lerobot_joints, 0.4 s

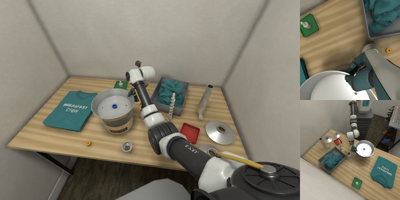R joints 43 -3 67 10 -90 93, 646 -143 195, 24 76 -60, 24 -65 -72, 0, tips 15 42 122, 20 54 124, 5 58 124, -13 57 122, -28 56 109. Torso joints 446. Base. Head -23 46. Camera 68 -34 750, 64 -27 -72, -39 -92 0
{"j1.pos": 43.3, "j2.pos": -2.6, "j3.pos": 67.5, "j4.pos": 10.1, "j5.pos": -90.5, "j6.pos": 92.8, "grip.pos": 0, "thumb_x.pos": 15.2, "thumb_y.pos": 42.1, "thumb_z.pos": 122.0, "index_x.pos": 20.3, "index_y.pos": 54.4, "index_z.pos": 123.8, "middle_x.pos": 4.8, "middle_y.pos": 57.6, "middle_z.pos": 124.4, "ring_x.pos": -13.2, "ring_y.pos": 57.4, "ring_z.pos": 122.0, "little_x.pos": -27.8, "little_y.pos": 55.7, "little_z.pos": 109.3, "t1.pos": 445.8, "forward.pos": 0.0, "left.pos": 0.0, "turn_left.pos": 0.0, "pan.pos": -22.8, "tilt.pos": 45.8}

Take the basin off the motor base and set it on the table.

{"j1.pos": 36.9, "j2.pos": -0.9, "j3.pos": 80.0, "j4.pos": 10.4, "j5.pos": -95.7, "j6.pos": 98.0, "grip.pos": 0, "thumb_x.pos": 22.1, "thumb_y.pos": 80.1, "thumb_z.pos": 96.2, "index_x.pos": 19.9, "index_y.pos": 33.8, "index_z.pos": 113.4, "middle_x.pos": 4.9, "middle_y.pos": 43.9, "middle_z.pos": 117.4, "ring_x.pos": -11.9, "ring_y.pos": 48.8, "ring_z.pos": 118.5, "little_x.pos": -27.7, "little_y.pos": 55.6, "little_z.pos": 109.4, "t1.pos": 445.8, "forward.pos": -0.1, "left.pos": 0.2, "turn_left.pos": 0.0, "pan.pos": -22.8, "tilt.pos": 45.8}
